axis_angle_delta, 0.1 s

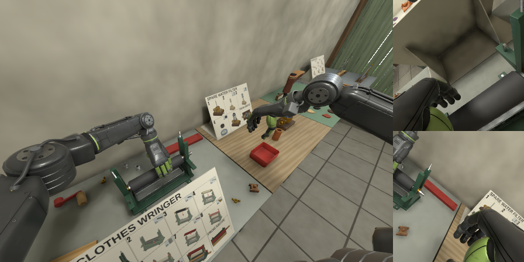R 434 -341 335, 0 0 -100, 91 41 0, 35, tips 15 22 124, 21 72 125, 4 72 125, -13 73 122, -28 75 109. L 512 54 144, 15 6 -99, 91 38 17, 71, tips 14 -4 124, 20 -89 126, 4 -89 125, -13 -90 122, -28 -94 107. Base. Head -14 40. Camera 107 -24 670, 75 -19 -64, -25 -97 0

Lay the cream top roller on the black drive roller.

right position: 0.0 0.0 0.0; thumb: 0.0 0.0 0.0; index: 0.0 0.0 0.0; middle: 0.0 0.0 0.0; ring: 0.0 0.0 0.0; little: 0.0 0.0 0.0
left position: 0.0 0.0 2.6; rotation: 0.34 0.94 0.04 0.1; gripper: 7.1; thumb: 0.0 0.0 0.0; index: 0.0 0.0 0.0; middle: 0.0 -0.1 0.1; ring: 0.0 0.0 0.0; little: 0.0 0.3 0.1
base: 0.0 0.0 0.0
